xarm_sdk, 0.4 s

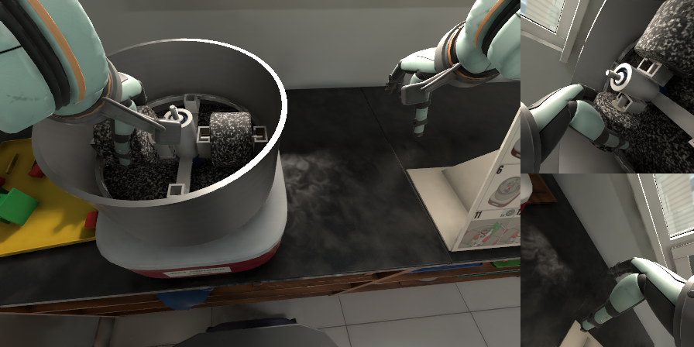R 493 -269 200, 0 -27 -96, 100 -1 1, 81, tips 13 -11 103, 18 89 104, 3 89 105. L 449 143 207, 1 26 -97, -100 1 0, 71, tips 13 2 105, 17 -82 105, 4 -82 105. Base. Camera 225 -8 439, 55 -7 -84, -8 -100 2
right.set_servo_cartesian([492.6, -269.5, 199.5, 179.7, 15.4, 89.4])
right.set_gripper_position(850)
right.move_thumb(13.0, -10.6, 103.2)
right.move_index(18.1, 88.8, 104.0)
right.move_middle(3.2, 89.5, 105.1)
left.set_servo_cartesian([448.7, 142.9, 207.0, -179.8, 15.0, -90.5])
left.set_gripper_position(753)
left.move_thumb(13.1, 1.9, 104.7)
left.move_index(17.4, -81.8, 105.4)
left.move_middle(3.7, -82.5, 105.4)
base.move(0.0, 0.0, 0.0)

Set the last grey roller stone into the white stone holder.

right.set_servo_cartesian([492.4, -269.5, 199.7, 179.7, 15.5, 89.4])
right.move_thumb(13.1, -10.6, 103.2)
right.move_index(18.2, 88.9, 104.0)
right.move_middle(3.1, 89.5, 105.0)
left.set_servo_cartesian([447.8, 142.8, 201.6, -179.7, 15.1, -90.4])
left.set_gripper_position(600)
left.move_thumb(14.1, -47.1, 95.7)
left.move_index(16.5, -48.5, 103.6)
left.move_middle(3.2, -65.9, 104.5)
base.move(0.1, -0.1, 0.0)
